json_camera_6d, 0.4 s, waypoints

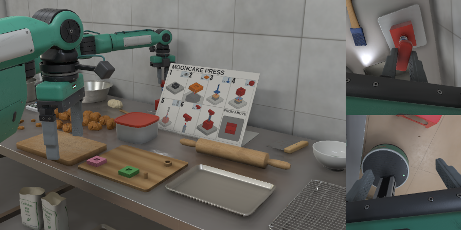R -204 49 755, 0 95 30, -13 30 -95, 110. L -47 -162 1886, 0 95 30, 91 -12 40, 21. Base. Camera 575, 0 -95 -30
{"right": {"position": [-0.204, 0.049, 0.755], "rotation": [0.991, 0.043, -0.125, -0.132, 0.298, -0.946], "gripper": 0.110}, "left": {"position": [-0.047, -0.162, 1.886], "rotation": [-0.419, -0.275, 0.866, 0.908, -0.123, 0.400], "gripper": 0.021}, "base": [0.000, 0.000, 0.000]}

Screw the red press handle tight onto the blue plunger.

{"right": {"position": [-0.204, 0.049, 0.755], "rotation": [0.991, 0.042, -0.125, -0.132, 0.298, -0.945], "gripper": 0.110}, "left": {"position": [-0.048, -0.162, 1.885], "rotation": [0.419, -0.273, 0.866, 0.908, 0.129, -0.398], "gripper": 0.000}, "base": [0.000, 0.000, 0.000]}
